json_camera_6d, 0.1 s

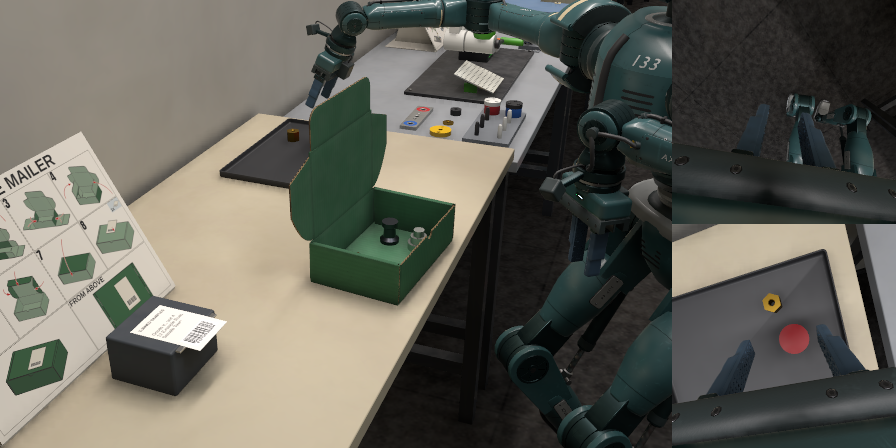R -41 -298 1952, -36 75 56, 42 -40 81, 71. L 363 53 1213, -1 89 45, -27 -44 86, 34. Base. Camera 752, -1 -89 -46
{"right": {"position": [-0.041, -0.298, 1.952], "rotation": [-0.832, -0.527, 0.173, 0.423, -0.402, 0.812], "gripper": 0.071}, "left": {"position": [0.363, 0.053, 1.213], "rotation": [-0.962, 0.118, -0.246, -0.272, -0.439, 0.856], "gripper": 0.034}, "base": [0.000, 0.000, 0.000]}

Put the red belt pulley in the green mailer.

{"right": {"position": [-0.038, -0.265, 1.974], "rotation": [-0.832, -0.527, 0.173, 0.423, -0.401, 0.812], "gripper": 0.071}, "left": {"position": [0.363, 0.053, 1.213], "rotation": [-0.962, 0.118, -0.245, -0.272, -0.439, 0.856], "gripper": 0.034}, "base": [0.000, 0.000, 0.000]}
